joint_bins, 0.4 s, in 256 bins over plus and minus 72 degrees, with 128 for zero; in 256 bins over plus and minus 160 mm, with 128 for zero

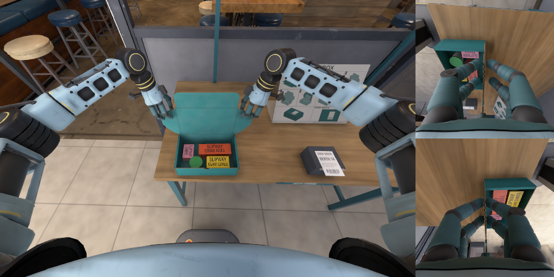R joints 82 37 -82 76 95 -83 -141, 561 -154 992, -1 25 -97, -100 1 1, 0, tips 19 -7 131, 19 7 131, -19 8 131, -19 -6 131. L joints 77 38 -74 77 90 -87 -142, 560 165 994, -1 -26 -97, 100 2 -1, 6, tips 19 10 132, 19 -12 132, -19 -16 131, -19 16 131. Torso joints 741. Base. Head 0 54. Camera 128 0 1431, 58 0 -81, 0 -100 0

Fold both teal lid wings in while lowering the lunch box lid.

128 128 128 128 128 127 127 0 128 132 125 128 121 123 128 121 123 128 135 123 128 128 128 128 128 128 128 0 128 127 127 128 129 127 128 133 128 128 123 128 128 128 128 128 128 128
